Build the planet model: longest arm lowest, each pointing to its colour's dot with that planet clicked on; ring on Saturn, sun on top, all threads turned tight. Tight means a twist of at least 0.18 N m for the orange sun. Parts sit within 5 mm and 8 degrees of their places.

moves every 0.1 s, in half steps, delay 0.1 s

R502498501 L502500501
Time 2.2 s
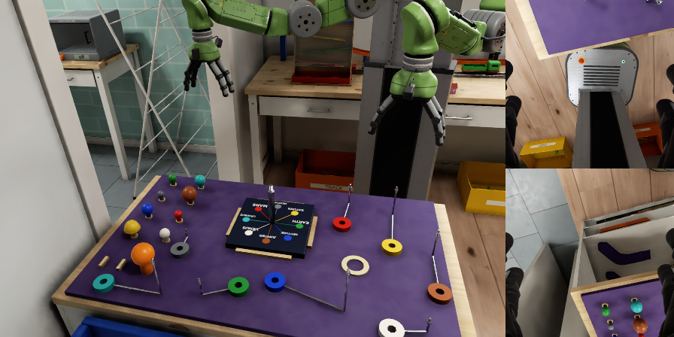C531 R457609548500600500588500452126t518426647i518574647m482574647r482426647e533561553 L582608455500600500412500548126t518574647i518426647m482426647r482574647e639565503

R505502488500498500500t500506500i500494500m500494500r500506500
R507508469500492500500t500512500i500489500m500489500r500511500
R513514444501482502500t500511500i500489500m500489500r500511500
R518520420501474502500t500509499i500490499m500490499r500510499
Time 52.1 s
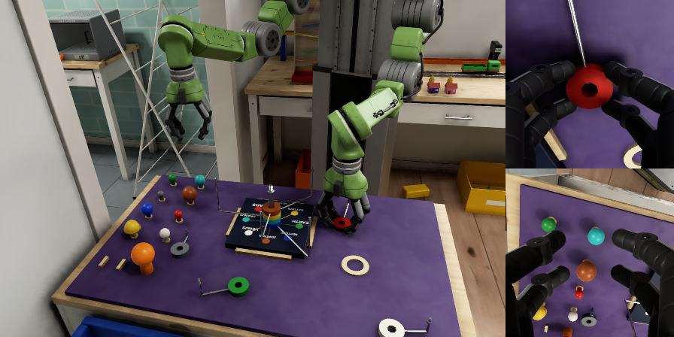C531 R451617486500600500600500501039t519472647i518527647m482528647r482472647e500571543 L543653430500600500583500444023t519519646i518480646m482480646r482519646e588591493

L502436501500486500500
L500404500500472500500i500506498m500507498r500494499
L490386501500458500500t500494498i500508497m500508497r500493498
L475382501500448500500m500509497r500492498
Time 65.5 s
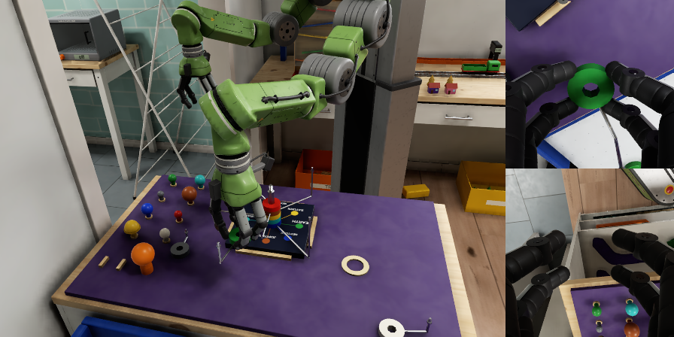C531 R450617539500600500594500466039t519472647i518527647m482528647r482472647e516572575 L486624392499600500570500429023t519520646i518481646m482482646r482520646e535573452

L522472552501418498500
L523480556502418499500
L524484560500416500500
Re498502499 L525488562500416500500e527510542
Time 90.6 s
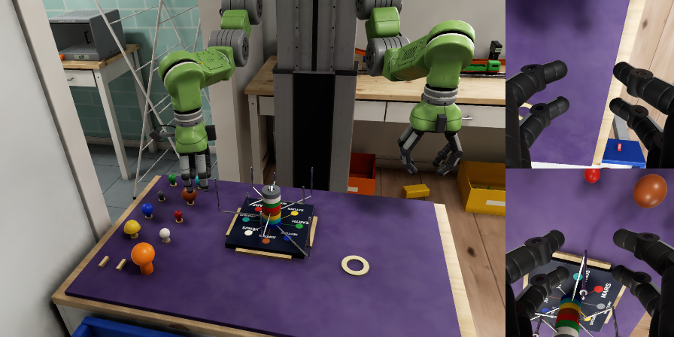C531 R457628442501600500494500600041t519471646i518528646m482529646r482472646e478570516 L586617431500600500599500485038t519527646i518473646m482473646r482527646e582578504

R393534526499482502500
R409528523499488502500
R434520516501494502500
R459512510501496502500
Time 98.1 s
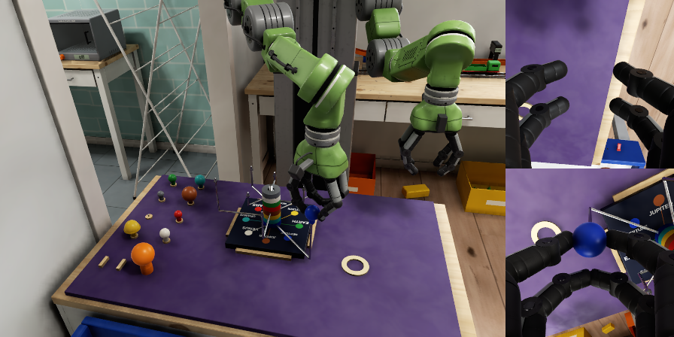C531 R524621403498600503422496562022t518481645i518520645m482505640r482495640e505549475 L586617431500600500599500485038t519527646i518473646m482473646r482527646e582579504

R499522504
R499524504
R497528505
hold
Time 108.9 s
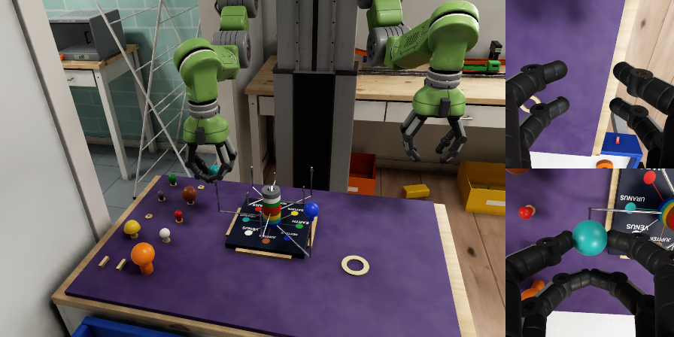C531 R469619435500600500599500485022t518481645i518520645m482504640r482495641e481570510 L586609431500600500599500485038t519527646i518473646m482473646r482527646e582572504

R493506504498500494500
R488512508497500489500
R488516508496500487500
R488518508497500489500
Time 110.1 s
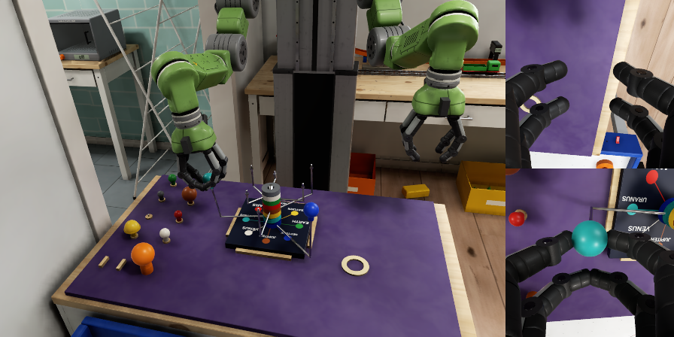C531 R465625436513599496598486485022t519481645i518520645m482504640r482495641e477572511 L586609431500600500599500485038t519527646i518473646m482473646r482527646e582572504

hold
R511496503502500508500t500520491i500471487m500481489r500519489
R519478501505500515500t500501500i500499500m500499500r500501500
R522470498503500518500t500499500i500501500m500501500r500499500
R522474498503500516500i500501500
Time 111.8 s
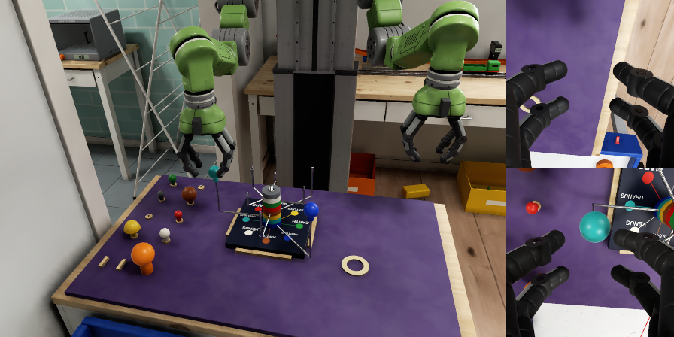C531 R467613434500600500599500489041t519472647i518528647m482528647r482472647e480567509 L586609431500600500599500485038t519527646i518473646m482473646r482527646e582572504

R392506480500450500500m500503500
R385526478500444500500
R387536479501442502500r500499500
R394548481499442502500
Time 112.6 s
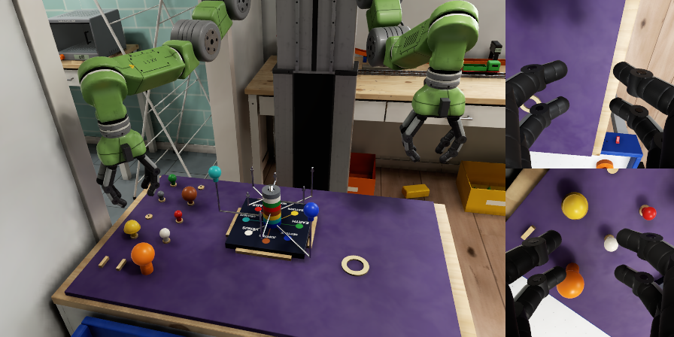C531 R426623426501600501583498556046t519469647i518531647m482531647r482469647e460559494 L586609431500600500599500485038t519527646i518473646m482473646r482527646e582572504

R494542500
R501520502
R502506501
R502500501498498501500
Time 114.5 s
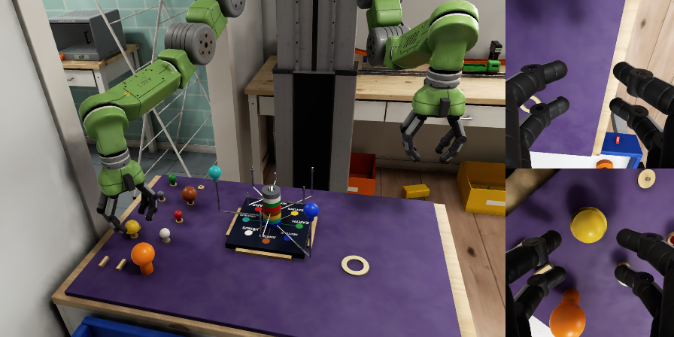C531 R422642426500600501575499566046t519469647i518531647m482531647r482469647e458560491 L586609431500600500599500485038t519527646i518473646m482473646r482527646e582572504

R501526502t500508500i500491500m500492500r500509500
R501512502t500512500i500488500m500488500r500512500
Rt500505499i500493499m500493499r500507499
Rt500516494i500476491m500476491r500524491
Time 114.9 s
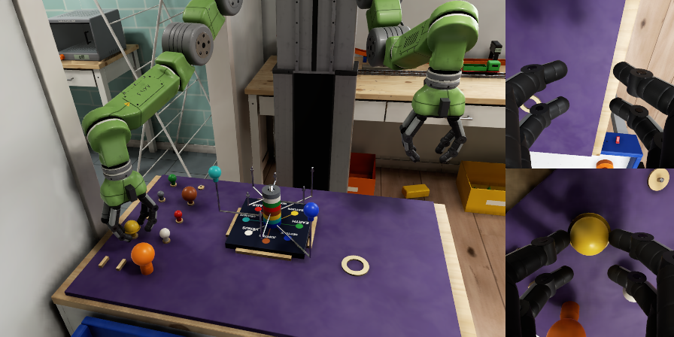C531 R422647425500600500575499566030t519477647i518523647m482523647r482478647e457559489 L586609431500600500599500485038t519527646i518473646m482473646r482527646e582572504

Rt500529486i500458477m500461478r500539478
Rt500537479i500450466m500457470r500543470
Rt500534481i500453469m500472481r500528481
Rt500534483i500454472m500474484r500527484
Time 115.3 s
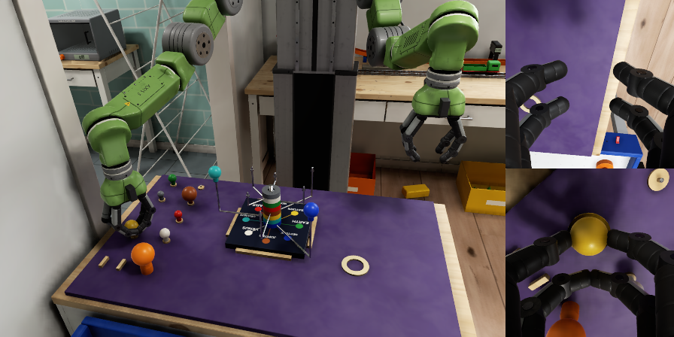C531 R422647425500600500575500566026t519479645i518521646m482505639r482495639e457559489 L586609431500600500599500485038t519527646i518473646m482473646r482527646e582572504

R501494504t500534482i500452469m500472482r500528481
R501478504t500537479i500449465m500469478r500531477
R503458503i500449464m500468476r500532476
R513434500
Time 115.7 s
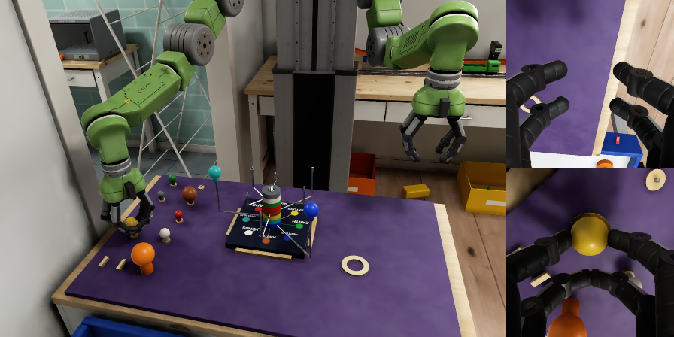C531 R422645425500600500575500566025t519480645i518521646m482505640r482496640e457560490 L586609431500600500599500485038t519527646i518473646m482473646r482527646e582572504

R527416500
R556416498t499537479
R584426496
R604444492
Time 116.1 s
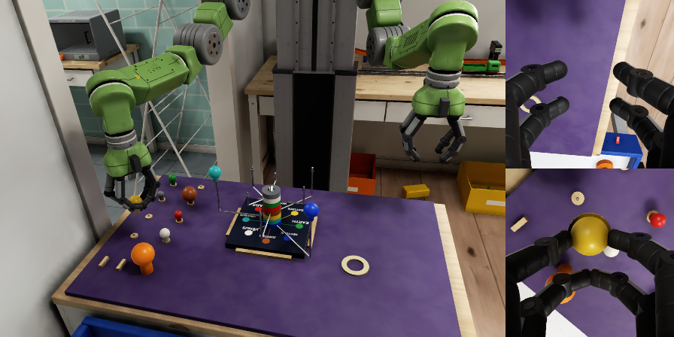C531 R430628425500600499575500566025t518480645i518521646m482505640r482496640e462561495 L586609431500600500599500485038t519527646i518473646m482473646r482527646e582572504

R612462492
R617474492
R619476494
R618476498
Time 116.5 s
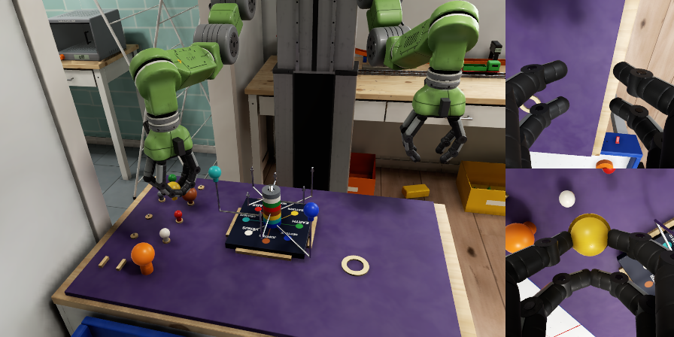C531 R454620423500600500575501566025t518480645i518521646m482505640r482496640e473563497 L586609431500600500599500485038t519527646i518473646m482473646r482527646e582572504

R618476502
R618478511
R616476518
R614476524
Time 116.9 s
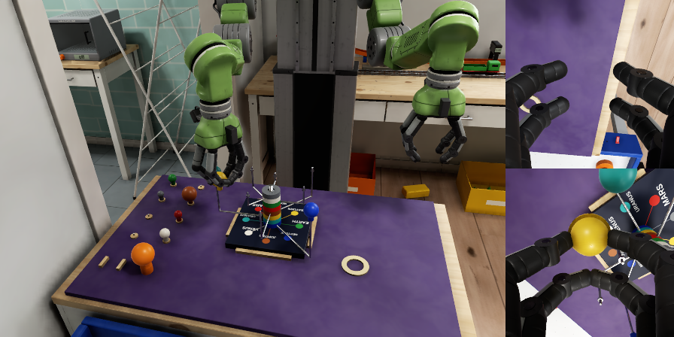C531 R480615424500600500575500566025t518480645i518521646m482505640r482496640e483563500 L586609431500600500599500485038t519527646i518473646m482473646r482527646e582572504

R612476531
R610478538
R608478541
R609478543
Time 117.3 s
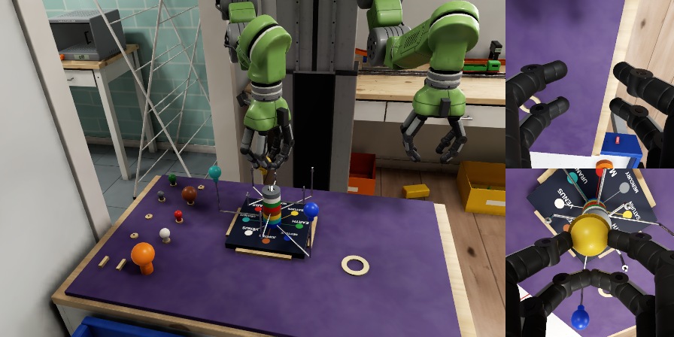C531 R505610430500600500575501566025t518480645i518521646m482505640r482496640e491564504 L586609431500600500599500485038t519527646i518473646m482473646r482527646e582572504

R606480541
R593490539
R576498532
R550510521
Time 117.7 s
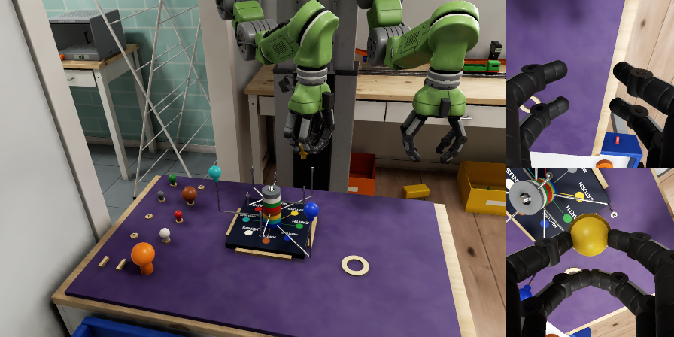C531 R526607439499600500575501566025t518480645i518521646m482505640r482496640e498564508 L586609431500600500599500485038t519527646i518473646m482473646r482527646e582572504

R527516513
R511510507
hold
hold
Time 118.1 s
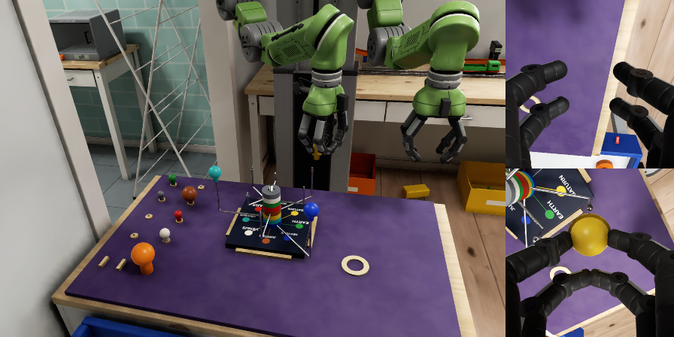C531 R532609441500600500575500566025t518480645i518521646m482505640r482496640e501565509 L586609431500600500599500485038t519527646i518473646m482473646r482527646e582572504

hold
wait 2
Rt501537479i499448463
R497500503i499448463
Ri499448463
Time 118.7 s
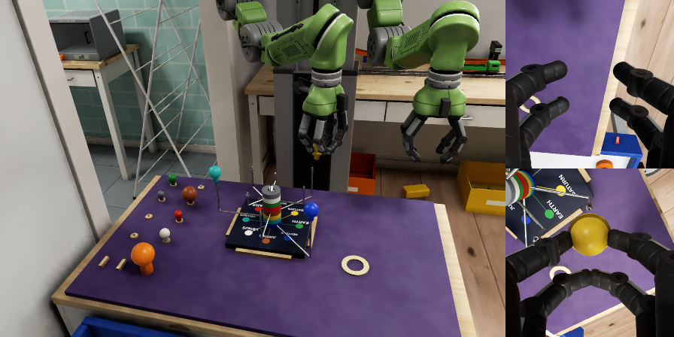C531 R532609441500600500575500566025t519480645i518521646m482505640r482496640e501565509 L586609431500600500599500485038t519527646i518473646m482473646r482527646e582572504

Ri499449463
Ri499449463
Ri499449464m500468477
R497502503i499448464
R493514511
R488526516
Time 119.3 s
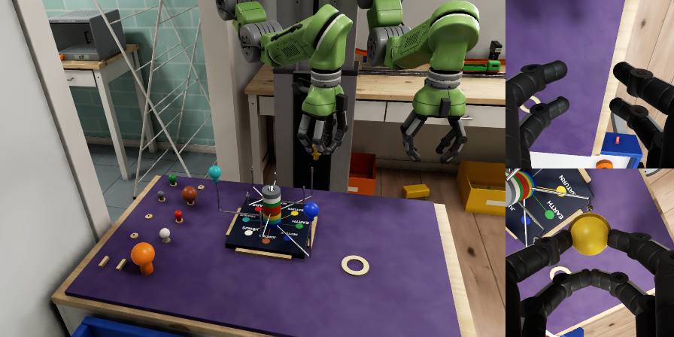C531 R532609441500600500575500566025t519480645i518521646m482505640r482496640e501566509 L586609431500600500599500485038t519527646i518473646m482473646r482527646e582572504

R489528514
R496522507
R499516502
R499512502t499536480i499449464r500531477
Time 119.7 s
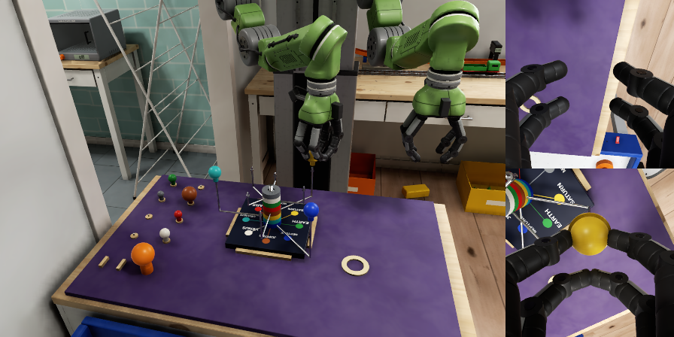C531 R530615443500600500575500566025t519480645i518521646m482505640r482496640e499569512 L586609431500600500599500485038t519527646i518473646m482473646r482527646e582572504

R501510502
R499508502
hold
R499500502
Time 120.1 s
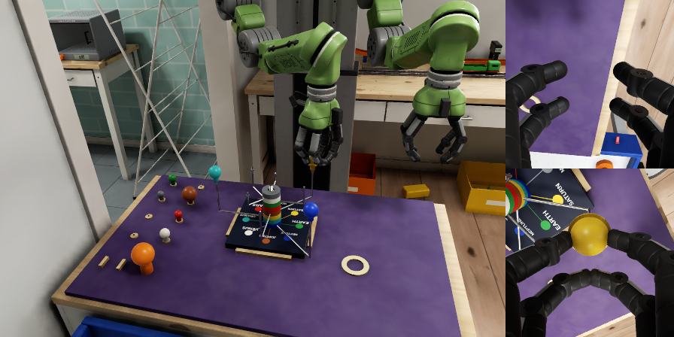C531 R530617443500600500575500566025t518480645i518521646m482505640r482496640e499570512 L586609431500600500599500485038t519527646i518473646m482473646r482527646e582572504

hold
hold
R504504505497500505500
R509510508494500508500
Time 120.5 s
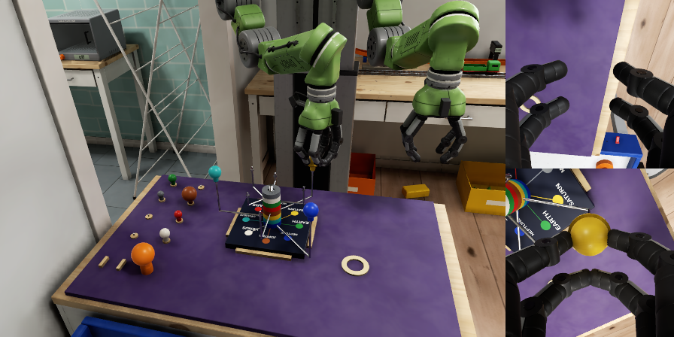C531 R530618443500600500575500566025t518480645i518521646m482505640r482496640e499570512 L586609431500600500599500485038t519527646i518473646m482473646r482527646e582572504

R509514510493500511500
R509516510495500510500
R509518510495500510500i499449464r500532476
R506518507494500508500i499449464
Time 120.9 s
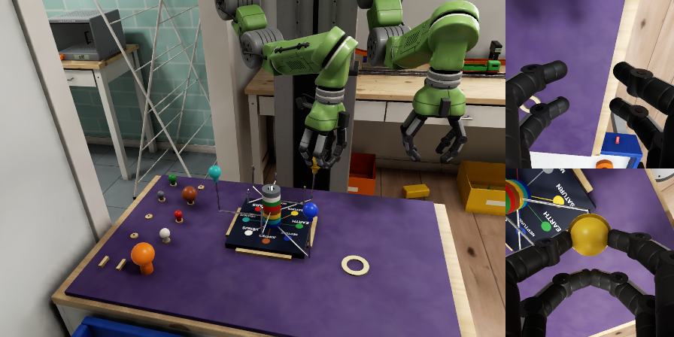C531 R532620444492600496575509566025t518480645i518521646m482505640r482496640e501571514 L586609431500600500599500485038t519527646i518473646m482473646r482527646e582572504

R502520506i499449463
R497522505499500502500t501537480i499449464m500468476
R495522504i499448464
R494524502t500537479i500449465
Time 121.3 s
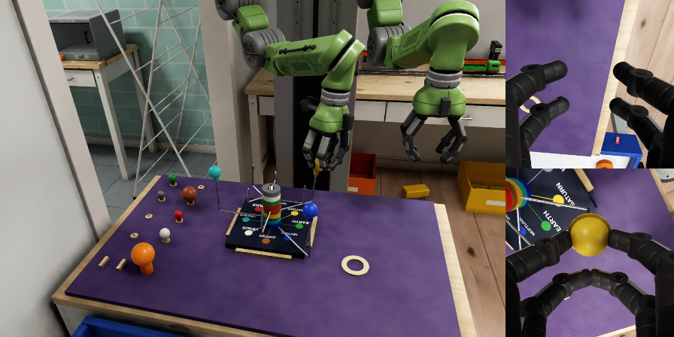C531 R534622445488599493574513566025t519480645i518521646m482505640r482496640e502571514 L586609431500600500599500485038t519527646i518473646m482473646r482527646e582572504

R492522502
hold
hold
R492518502
R492514502501500498500t500529486i500458477m500475484r500525483
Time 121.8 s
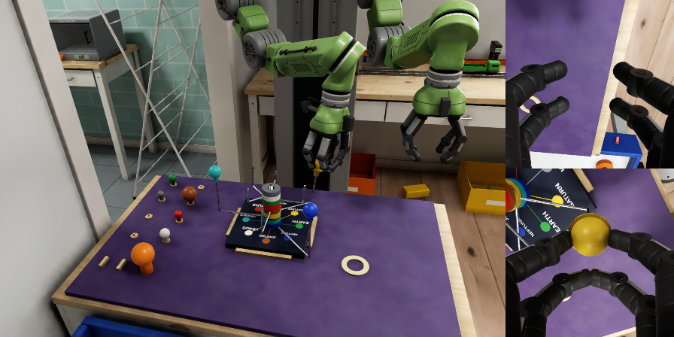C531 R534623445488599493574513566025t518480645i518522646m482505640r482496640e502572514 L586609431500600500599500485038t519527646i518473646m482473646r482527646e582572504

R487498500504500493500t500510496i500484495m500490495r500510495
R482482495507500488500t500499500i500500501m500500501r500500501
R479476494507500483500t500498500i500500499m500501500r500499500
R481476493508500485500t500498500i500500499m500501499r500499499
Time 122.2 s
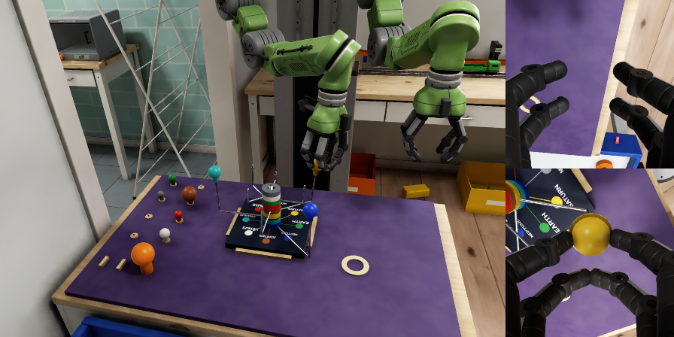C531 R533621444493600496575508566028t518480645i518524647m482506641r482494641e501571514 L587609431500600500599500485038t519527646i518473646m482473646r482527646e582572504

R487484498505498490500t500498500i500500499m500501499r500499499
Rt500494500i500504500m500508501r500492501
Rt500489501i500509500m500518504r500482504
Rt500492501i500507500m500519504r500481504
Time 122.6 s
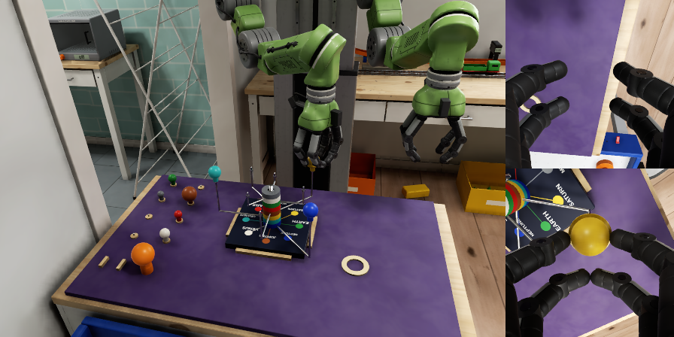C531 R530618443500600500575500566034t518475645i518525646m482509641r482491641e499570512 L586609431500600500599500485038t519527646i518473646m482473646r482527646e582572504

Rt500497501i500503501m500515504r500485504
Rm500509502r500491502
R498496501r500495501
R499480502
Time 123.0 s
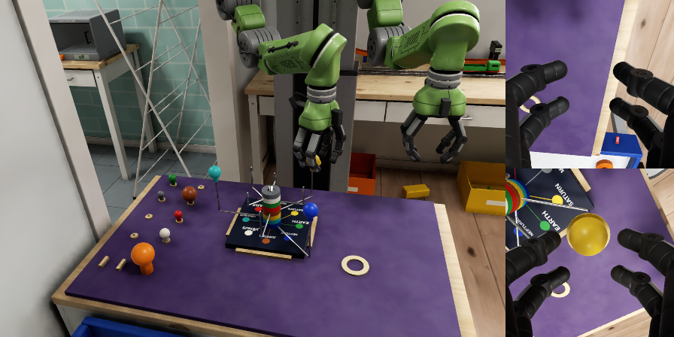C531 R530618443500600500575500566047t518468646i518532647m482529646r482472646e499570512 L586609431500600500599500485038t519527646i518473646m482473646r482527646e582572504

R495460504
R473448508
R448446514t500502500i500497499m500498500r500502500
R416466519t500504499i500493498m500495499r500506499
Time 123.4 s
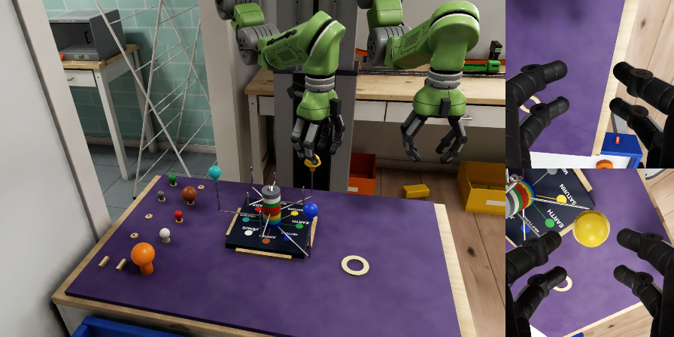C531 R528611444500600500575500566047t518469646i518531647m482530646r482469646e498567512 L586609431500600500599500485038t519527646i518473646m482473646r482527646e582572504

R392492524t500514496i500478493m500479494r500521494
R385512526t500502500i500498500m500498500r500502500
R385520526i500506502m500505502r500495502
R385522526
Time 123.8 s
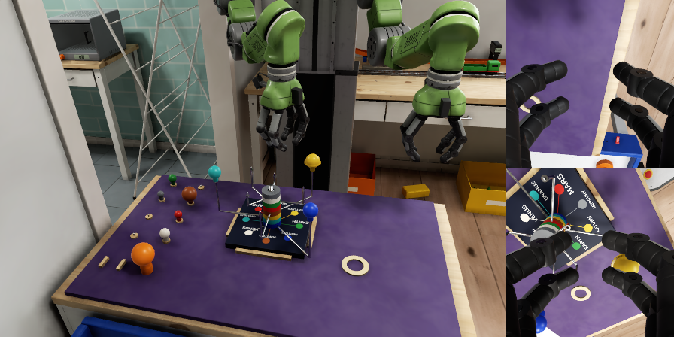C531 R507608448501600500575499566024t518478644i518518643m482518643r482482644e491567520 L586609431500600500599500485038t519527646i518473646m482473646r482527646e582572504

R387522526
R387524526
R387526526
R385528526
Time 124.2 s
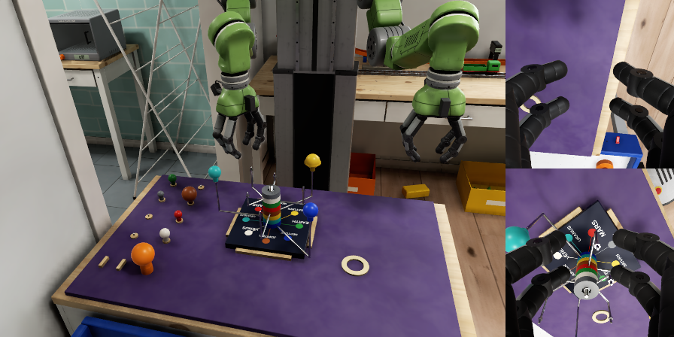C531 R483612453501600500575499566039t518473646i518528646m482528646r482473647e485569527 L586609431500600500599500485038t519527646i518473646m482473646r482527646e582572504

R387530526
R394544523
R406558522
R432568516
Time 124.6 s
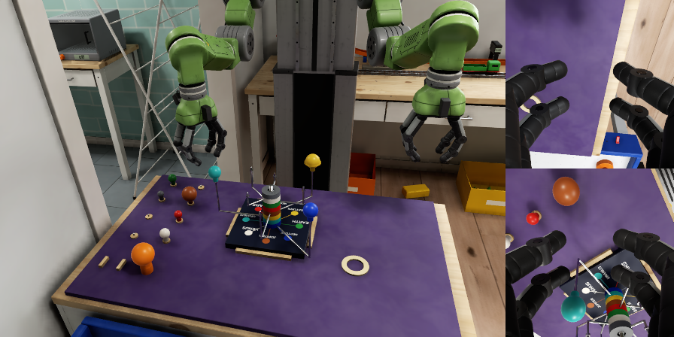C531 R459620458501600500575499566039t518473646i518528646m482528646r482473647e482571530 L586609431500600500599500485038t519527646i518473646m482473646r482527646e582572504

R459570510
R479556506
R492538502
R499518502499502502500
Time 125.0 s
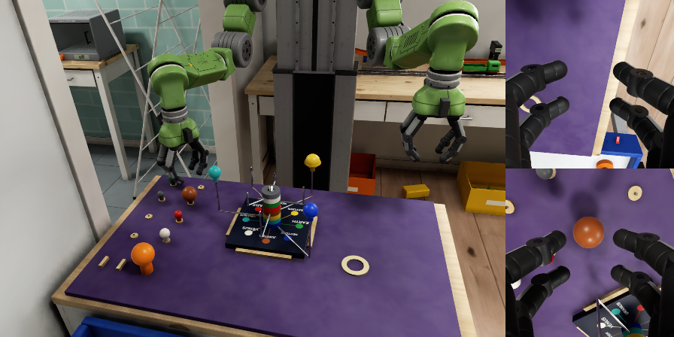C531 R449633460501600501575499567039t518473646i518528646m482528646r482473647e480575530 L586609431500600500599500485038t519527646i518473646m482473646r482527646e582572504

hold
hold
hold
hold
